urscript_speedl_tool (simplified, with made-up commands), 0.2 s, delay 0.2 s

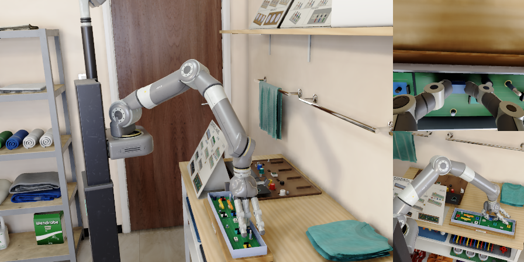R 147 681 1272, 1 100 -6, 15 -6 -99, 15, tips 0 -20 174, 30 125 157, 0 18 177, -30 121 160. Base. Camera 738, -1 26 97, 100 4 0

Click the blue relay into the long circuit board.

speedl(in_tool([0.000, 0.002, -0.040, 0.00, 0.00, 0.00]), a=5)
rq_move(254)
set_thumb([0.000, 0.000, 0.000])
set_index([0.000, 0.000, 0.000])
set_middle([0.000, 0.000, 0.000])
set_ring([0.000, 0.000, 0.000])
set_base([0.000, 0.000, 0.00])
